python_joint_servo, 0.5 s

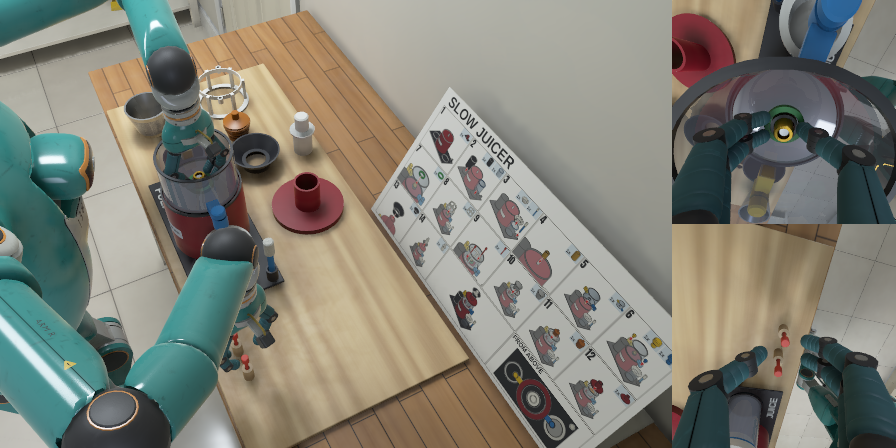R joints 67 93 -72 132 -92 74 42, 304 -324 105, -4 -1 -100, -97 -25 5, 36, tips 0 -27 145, 12 26 147, -12 26 147. L joints 97 35 -75 110 -87 88 -70, 354 -6 172, 1 1 -100, -97 -26 -2, 28, tips 0 22 144, 12 -23 146, -12 -23 146. Torso joints 484. Base. Camera 217 -823 1007, 28 56 -78, 89 -45 0
right.servo_j([1.172, 1.618, -1.251, 2.312, -1.605, 1.299, 0.730])
right.gripper.move(0.036)
right.move_thumb(0.000, -0.027, 0.145)
right.move_index(0.012, 0.026, 0.147)
right.move_middle(-0.012, 0.026, 0.147)
left.servo_j([1.695, 0.609, -1.309, 1.915, -1.525, 1.533, -1.227])
left.gripper.move(0.028)
left.move_thumb(0.000, 0.022, 0.144)
left.move_index(0.012, -0.023, 0.146)
left.move_middle(-0.012, -0.023, 0.146)
torso.move(0.484)
base.move(0.000, 0.000, 0.000)

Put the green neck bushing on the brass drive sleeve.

right.servo_j([1.173, 1.620, -1.251, 2.313, -1.605, 1.299, 0.730])
right.move_thumb(0.000, -0.027, 0.146)
right.move_middle(-0.012, 0.027, 0.147)
left.servo_j([1.695, 0.608, -1.311, 1.918, -1.529, 1.532, -1.223])
left.gripper.move(0.041)
left.move_thumb(0.000, 0.031, 0.146)
left.move_index(0.012, -0.027, 0.146)
left.move_middle(-0.012, -0.027, 0.146)
